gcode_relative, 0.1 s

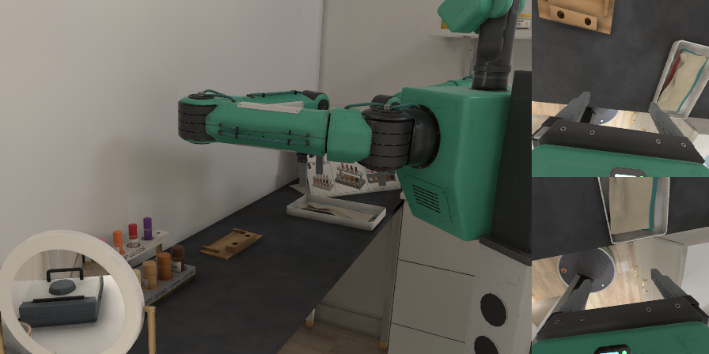R 437 -42 188, -1 -13 -99, 65 -75 9, 110. L 453 209 200, 6 -7 -100, 65 -76 9, 110. Base. Camera -777 868 567, 89 -37 -26, -38 -92 3

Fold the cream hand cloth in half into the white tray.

M2
